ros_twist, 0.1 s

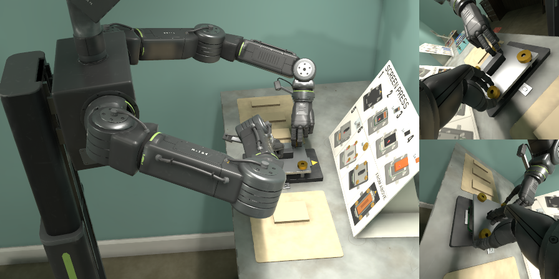R 455 3 62, 0 0 -100, 66 75 0, 54, tips 20 11 107, 22 81 106, 5 75 106, -8 35 52, -18 34 47. L 574 91 59, 0 0 -100, 36 93 0, 23, tips 9 -22 104, 20 -60 106, 4 -55 105, -9 -36 47, -18 -35 43. Base. Camera 144 -1103 992, 12 80 -59, 98 -19 -7

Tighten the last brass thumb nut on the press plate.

right_twist: {linear: {x: -0.030, y: -0.083, z: 0.121}, angular: {x: 0.31, y: -0.27, z: -0.11}}
right_gripper: {position: 0.081}
right_thumb: {thumb_x: 0.002, thumb_y: 0.036, thumb_z: 0.014}
right_index: {index_x: 0.000, index_y: 0.017, index_z: 0.004}
right_middle: {middle_x: -0.001, middle_y: 0.015, middle_z: -0.002}
right_ring: {ring_x: 0.000, ring_y: 0.000, ring_z: 0.000}
right_little: {little_x: 0.000, little_y: 0.000, little_z: 0.000}
left_twist: {linear: {x: -0.058, y: 0.043, z: 0.105}, angular: {x: -0.24, y: -0.04, z: 0.49}}
left_gripper: {position: 0.041}
left_thumb: {thumb_x: 0.013, thumb_y: 0.065, thumb_z: -0.001}
left_index: {index_x: 0.000, index_y: -0.051, index_z: -0.007}
left_middle: {middle_x: 0.006, middle_y: -0.090, middle_z: -0.004}
left_ring: {ring_x: 0.003, ring_y: 0.004, ring_z: 0.031}
left_little: {little_x: -0.006, little_y: -0.003, little_z: 0.020}
cmd_vel: {linear: {x: 0.000, y: 0.000}, angular: {z: 0.00}}
